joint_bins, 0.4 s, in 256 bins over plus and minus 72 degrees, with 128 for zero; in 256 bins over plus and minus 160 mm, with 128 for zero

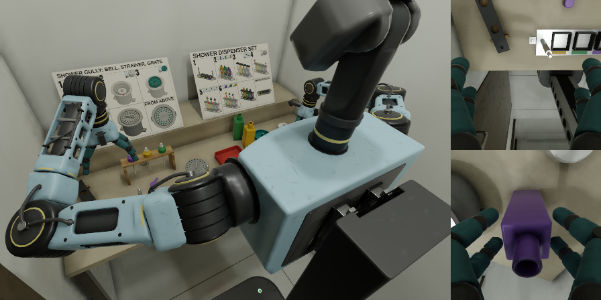R joints 74 66 -90 70 89 -74 64, 499 -477 96, 0 0 -100, 51 -86 0, 54, tips 19 -35 131, 19 35 131, -19 35 131, -19 -35 131. L joints 48 62 -29 106 77 -115 121, 445 355 271, 0 0 -100, 0 -100 0, 112, tips 19 66 131, 19 -66 131, -19 -66 131, -19 66 131. Torso joints 805. Base. Camera -144 328 778, 64 -39 -66, -47 -88 6

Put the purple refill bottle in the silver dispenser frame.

128 128 128 128 128 128 128 88 128 133 128 128 123 128 128 123 128 128 133 128 128 128 128 128 128 128 128 255 128 128 128 128 128 128 128 128 128 128 128 128 128 128 128 128
